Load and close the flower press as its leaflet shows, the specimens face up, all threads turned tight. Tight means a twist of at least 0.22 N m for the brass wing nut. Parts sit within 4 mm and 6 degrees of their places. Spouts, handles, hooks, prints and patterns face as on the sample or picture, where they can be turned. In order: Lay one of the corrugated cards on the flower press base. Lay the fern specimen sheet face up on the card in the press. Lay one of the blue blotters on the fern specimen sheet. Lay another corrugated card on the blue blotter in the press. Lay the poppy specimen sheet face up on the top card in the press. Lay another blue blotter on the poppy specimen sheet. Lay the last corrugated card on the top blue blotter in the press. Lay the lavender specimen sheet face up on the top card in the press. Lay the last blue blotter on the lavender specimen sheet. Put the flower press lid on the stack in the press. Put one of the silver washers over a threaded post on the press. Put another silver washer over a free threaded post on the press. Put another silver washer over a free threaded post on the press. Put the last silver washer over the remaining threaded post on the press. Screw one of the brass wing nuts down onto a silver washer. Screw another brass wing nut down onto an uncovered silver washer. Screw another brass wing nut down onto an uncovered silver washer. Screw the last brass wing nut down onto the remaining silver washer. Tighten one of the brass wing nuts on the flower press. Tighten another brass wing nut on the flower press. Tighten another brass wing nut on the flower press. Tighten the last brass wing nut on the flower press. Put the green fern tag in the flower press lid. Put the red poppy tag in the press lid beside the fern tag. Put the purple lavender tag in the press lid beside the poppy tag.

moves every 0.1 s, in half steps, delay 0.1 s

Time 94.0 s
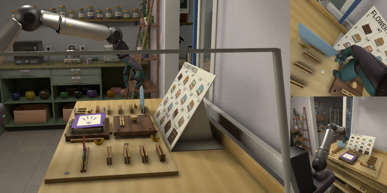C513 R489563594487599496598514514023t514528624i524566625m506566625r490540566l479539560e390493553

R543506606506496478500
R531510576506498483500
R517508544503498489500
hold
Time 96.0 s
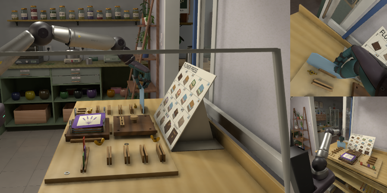C513 R497570614500600500600500508000t515539624i524553626m507554625r490540563l479539557e393504565

Rm499495498r500500497l501501498
Rl501501498
Rr500500497l500500498
R497496497l500500498
Rr500501497l500500498
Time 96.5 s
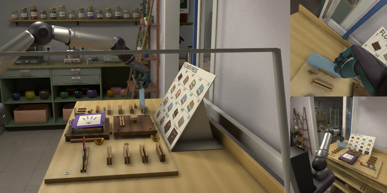C513 R497570614500600500600500508000t515539624i524552626m506554625r490540560l479540554e393504565

hold
Rt502511496m500496498r500501498l500501498
hold
hold
R499486496r500501499l500501499
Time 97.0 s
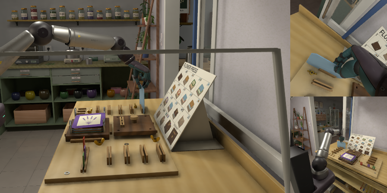C513 R497570613500600500600500508000t515539624i524552626m506554625r490541557l478541551e393504565

R497470494
R497446489500502500500
R493426479
R484418460498502507500
